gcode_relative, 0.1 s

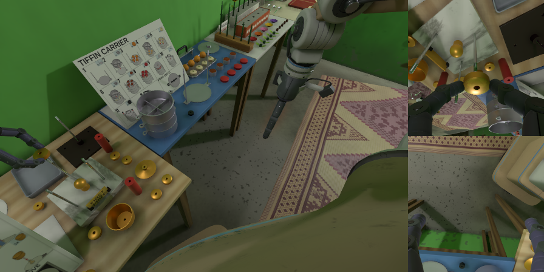R 300 -386 229, 0 1 -100, -50 87 1, 126, tips 0 -74 146, 0 74 147. L 510 228 205, 0 -38 -93, 100 0 0, 30, tips 0 24 146, 0 -22 146. Base. Camera 85 -36 623, 52 -28 -81, -48 -88 0

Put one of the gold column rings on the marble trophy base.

T2 G91 G1 X-0.3 Y-0.3 Z-2.6 A0.0 B0.0 C0.0 S14.7
